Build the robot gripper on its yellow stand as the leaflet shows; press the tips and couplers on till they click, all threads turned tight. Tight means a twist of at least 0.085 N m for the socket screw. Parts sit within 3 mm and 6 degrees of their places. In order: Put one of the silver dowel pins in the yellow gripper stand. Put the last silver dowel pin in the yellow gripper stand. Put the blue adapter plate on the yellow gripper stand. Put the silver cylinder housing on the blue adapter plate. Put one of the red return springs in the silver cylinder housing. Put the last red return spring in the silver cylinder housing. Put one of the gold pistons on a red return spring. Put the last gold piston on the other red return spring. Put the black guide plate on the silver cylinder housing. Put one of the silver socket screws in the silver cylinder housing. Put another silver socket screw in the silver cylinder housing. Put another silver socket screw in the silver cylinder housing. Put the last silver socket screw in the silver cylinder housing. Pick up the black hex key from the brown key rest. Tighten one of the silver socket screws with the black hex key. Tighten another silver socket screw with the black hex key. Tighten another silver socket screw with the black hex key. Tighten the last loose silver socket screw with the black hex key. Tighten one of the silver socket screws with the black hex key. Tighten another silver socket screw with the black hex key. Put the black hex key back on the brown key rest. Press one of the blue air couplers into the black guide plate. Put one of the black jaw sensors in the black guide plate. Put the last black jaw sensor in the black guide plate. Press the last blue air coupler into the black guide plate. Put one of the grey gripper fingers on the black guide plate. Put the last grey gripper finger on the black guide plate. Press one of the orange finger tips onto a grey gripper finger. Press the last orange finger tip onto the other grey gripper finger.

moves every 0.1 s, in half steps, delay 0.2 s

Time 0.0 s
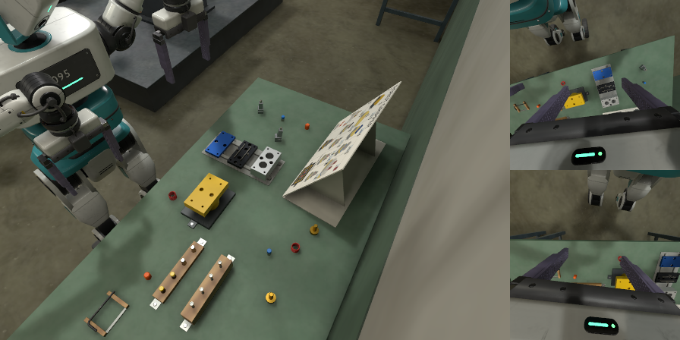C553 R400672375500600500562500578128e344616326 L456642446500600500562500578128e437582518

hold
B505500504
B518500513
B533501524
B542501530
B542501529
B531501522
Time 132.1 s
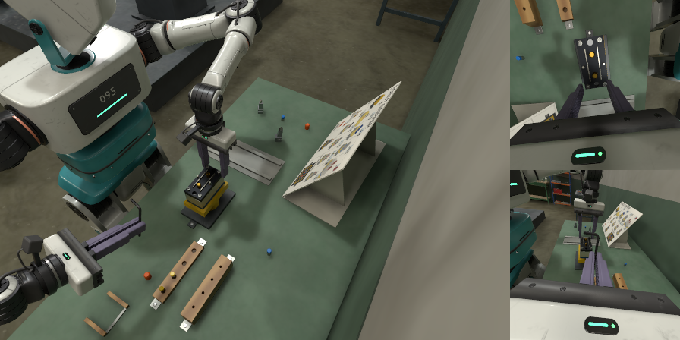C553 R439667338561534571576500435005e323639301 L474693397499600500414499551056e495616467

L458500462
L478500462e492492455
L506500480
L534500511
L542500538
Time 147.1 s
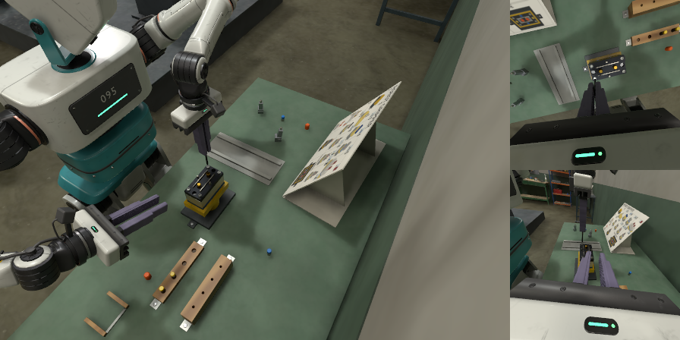C553 R447667352561534571576500435020e331637297 L468675398500600499440500420004e484594470

L499510498
L500510500
hold
hold
hold
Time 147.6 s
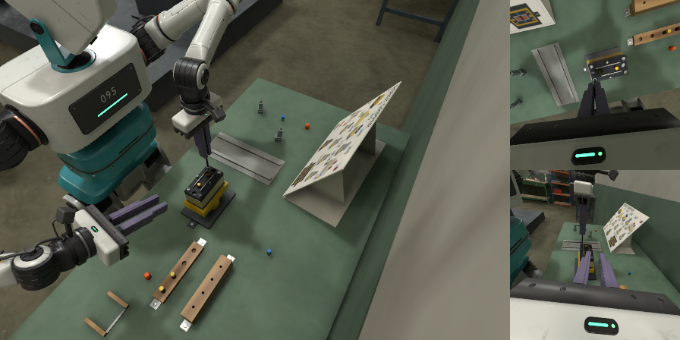C553 R447667352561534571576500435020e331637297 L468679398500600500440500420004e485595469

L500500500500520500500
L500500500500538500500e503504501
L500500500500544500500
L500500500500544500500
L500500500498544501500
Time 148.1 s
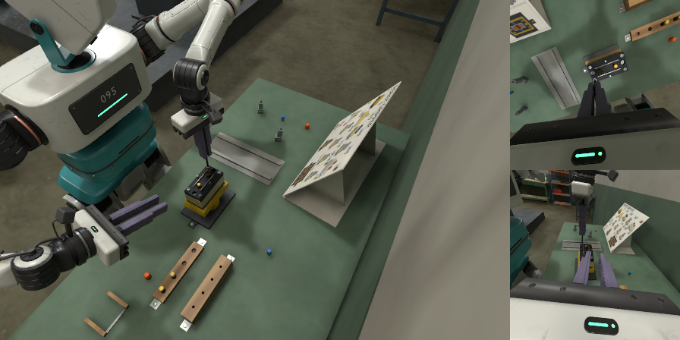C553 R447667352561534571576500435020e331637297 L468679398500600500430500429004e486596469

L500500500498544501500
L499500498500544500500
L499500498500542500500
L499500498498526501500
L500500500498510501500
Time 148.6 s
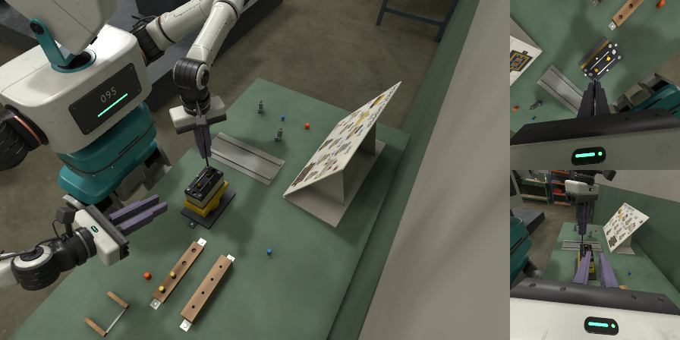C553 R447667352561534571576500435020e331637297 L468679398500600500407500463005e488599469

hold
hold
L499500498500486500500
L499498498498474501500
L500494500498480501500
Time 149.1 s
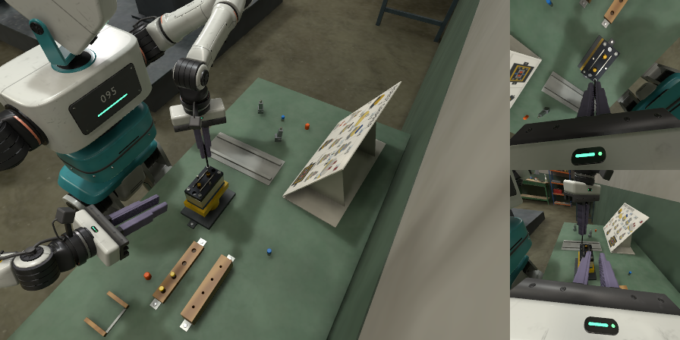C553 R447667352561534571576500435020e331637297 L468679398500600500404500473005e488600470

L500486500500490500500
L501472497500494500500
L508464494500494500500
L525476486500484500500e491488495
L538492478501474502500e495494485
